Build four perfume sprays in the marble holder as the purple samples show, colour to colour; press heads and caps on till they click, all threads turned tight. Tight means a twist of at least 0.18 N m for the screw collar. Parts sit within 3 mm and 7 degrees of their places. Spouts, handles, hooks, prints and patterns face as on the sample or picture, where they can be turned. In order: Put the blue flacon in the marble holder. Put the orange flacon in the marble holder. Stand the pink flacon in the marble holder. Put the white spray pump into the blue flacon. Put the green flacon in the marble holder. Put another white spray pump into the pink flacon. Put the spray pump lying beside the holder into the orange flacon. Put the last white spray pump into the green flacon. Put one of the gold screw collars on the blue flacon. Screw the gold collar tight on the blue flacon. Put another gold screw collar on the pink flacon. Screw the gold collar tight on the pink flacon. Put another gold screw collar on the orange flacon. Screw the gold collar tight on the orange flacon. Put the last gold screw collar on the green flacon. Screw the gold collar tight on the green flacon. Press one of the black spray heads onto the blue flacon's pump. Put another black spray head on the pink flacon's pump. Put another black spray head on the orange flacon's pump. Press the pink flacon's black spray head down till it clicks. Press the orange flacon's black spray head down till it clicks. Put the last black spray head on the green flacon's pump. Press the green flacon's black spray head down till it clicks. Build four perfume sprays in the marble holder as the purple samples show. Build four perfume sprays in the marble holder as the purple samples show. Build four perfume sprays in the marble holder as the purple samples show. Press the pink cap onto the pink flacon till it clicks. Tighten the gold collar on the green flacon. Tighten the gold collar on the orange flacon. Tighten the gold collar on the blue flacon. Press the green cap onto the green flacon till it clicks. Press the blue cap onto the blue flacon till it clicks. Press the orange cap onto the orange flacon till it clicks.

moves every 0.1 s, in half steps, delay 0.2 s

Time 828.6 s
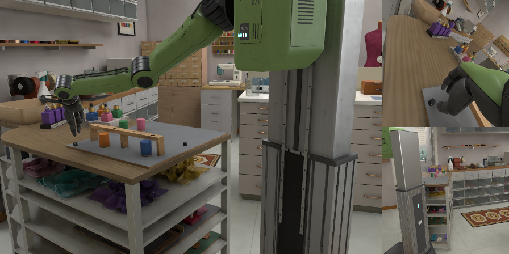C514 R385578560505600508480493598029t515525624i524569625m506568625r490540566e465518532

hold
hold
hold
R524498504495508504500
R520508502490514508500
R519516501488514506500
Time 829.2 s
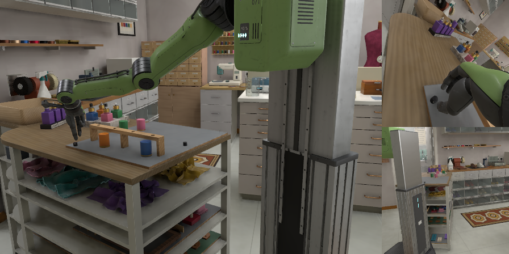C514 R385581561505600509478493597029t515525624i524569625m506568625r490540566e465519531

R519516501489508505500
R522514500492504504500
R522510500495500504500
R523502502
hold
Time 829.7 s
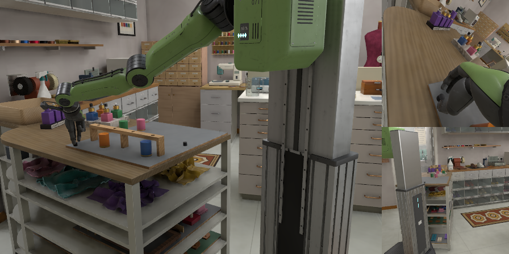C514 R384586560501600500487500599029t515525624i524569625m506568625r490540566e461517527

hold
R528492505
R530492506502500501500
hold
R527490504500500500500
R525490503
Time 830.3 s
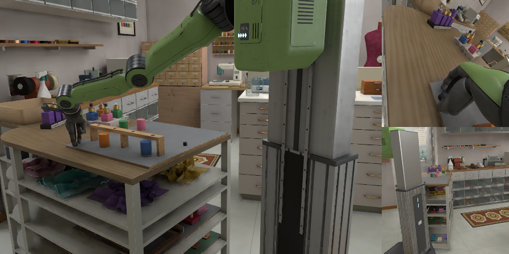C514 R384587560500600500487500599029t515525624i524569625m506568625r490540566e461517526

hold
hold
Rt500504500i500495500m500495500
hold
Rt500504500i500495500m500495500
Rt500503500i500495500m500495500
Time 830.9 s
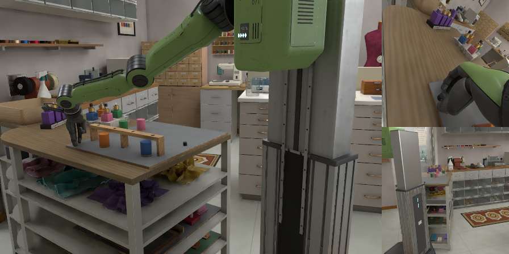C514 R384587560501600501487500599026t515526624i524568625m506567625r490540566e462517527

Rt500503500i500495500m500495500
Rt500503500i500494500m500495500
Rt499503500i500494500m500495500
Rt499504500i500496500m500495500
Rt500499500i500500499m500495500
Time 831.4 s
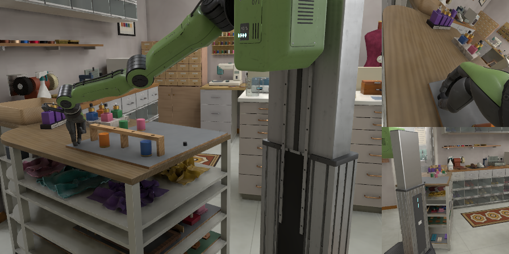C514 R384587560501600500487500599013t516531624i524559626m506559625r490540566e462517527

Rm500495500
Rt501511497i499492498m500497498r500500499
Rt502521494i498488497m500495496r500500497
Rt501519494i498490497
Rt503519494i497488496m500495497r500500497
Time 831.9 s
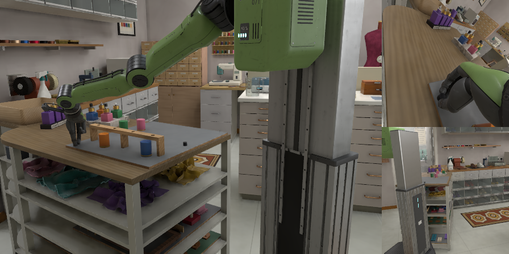C514 R384587560501600500487500599008t515532624i524557625m506552625r490540566e462517527

Ri497487495r500500497
Rt503517494r500500497
Rt504520492i496486494m499493496r500500497
Rt503517494i496487495m499495497r500501497
Rt504517494
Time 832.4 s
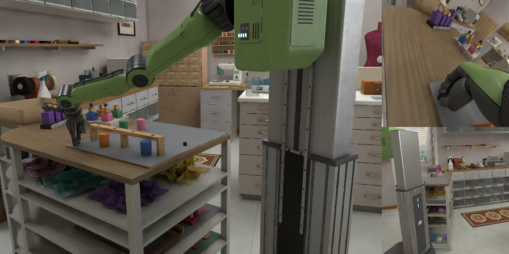C514 R384587560501600501487500599005t514535624i525556626m507552624r490540561e462517527

Rr500501498
hold
hold
Ri496486494m500496498r499501499
hold
hold
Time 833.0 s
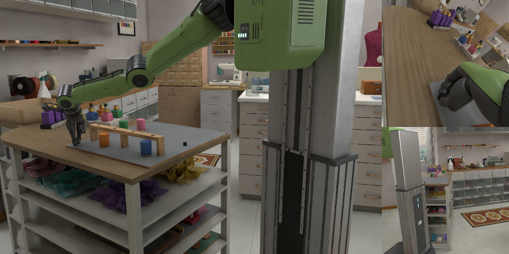C514 R384587560501600501487500599004t514535624i525557626m506552624r490541557e462517527

hold
hold
Ri496485494m500497499r500501500
hold
hold
hold
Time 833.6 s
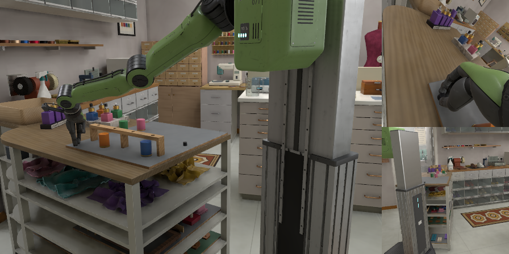C514 R384587560501600501487500599005t514535624i525557626m506552624r489543556e462517527

hold
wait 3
Rt505517494i497487495m500498499r500498503
hold
Rr500498503
Rt504517494r500498502
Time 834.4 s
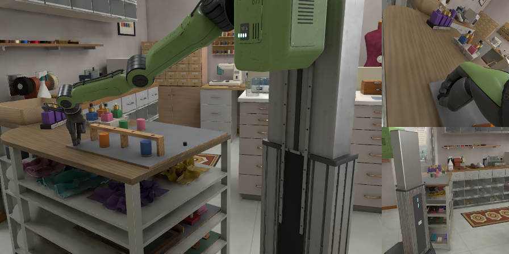C514 R384587560501600501487500599005t515535624i525557626m506552624r489542558e462517527

Rr501498502
Rr501498502
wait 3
Rt502509498i498493498m500499500r500499501
Rt501500500i500499500m500499500r500500499
Rt500499500i500501500m500502500r500501500
Rt500498500i500502500m500503500r500501500
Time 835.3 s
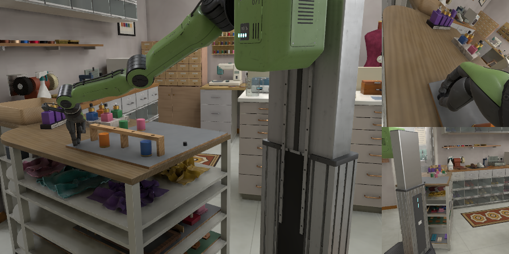C514 R384587560501600501487500599005t515535624i525557626m506552624r490538562e462517527

Rt500497500i500504500m500505500
Rt500492500i500509499m500512501r500500501
Rt500491500i499509499m500513501r500501503
Rt500496500r500501503
Ri499502500r500501503
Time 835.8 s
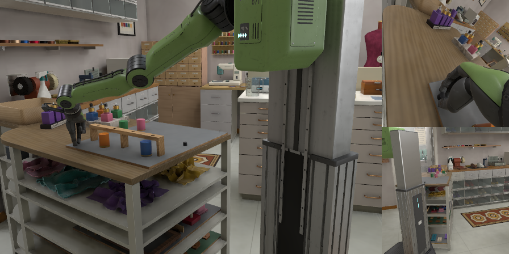C514 R384587560501600500487500599016t515530624i525563626m506558624r490539562e462517527

hold
Rm500501500
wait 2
R531472505504504498500
R537452506508506496500
R539448507509500494500
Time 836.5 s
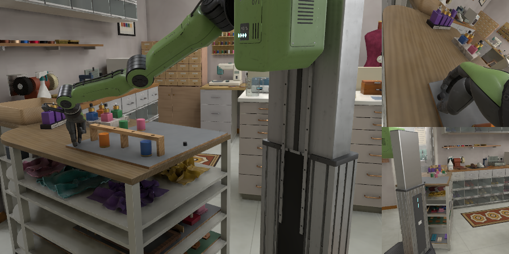C514 R384587560501600500487500599028t515525624i524569626m506568625r490540566e462517527

R537460506509494494500
R533480506505490496500
R528496505503490500500
R527502507500492500500
R525496506
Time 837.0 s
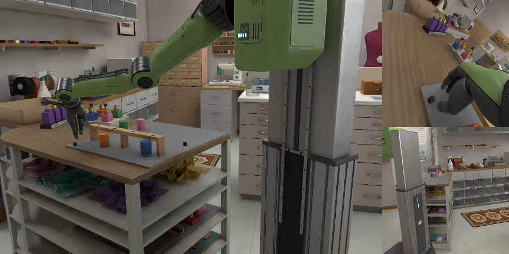C514 R386579561505600508486493599028t515525624i524569626m506568625r490540566e465519531

hold
hold
R519500504493504503500
R513510502489506505500
R512516501488504506500
